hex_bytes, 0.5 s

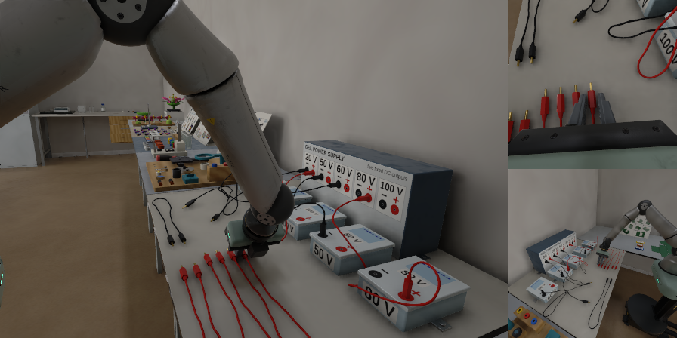R -11 359 631, -22 76 61, 94 0 34, 19. Base. Camera 375, 1 25 97, 100 -3 0

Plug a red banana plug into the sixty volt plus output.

8167FF7EB800800800FFF800800800
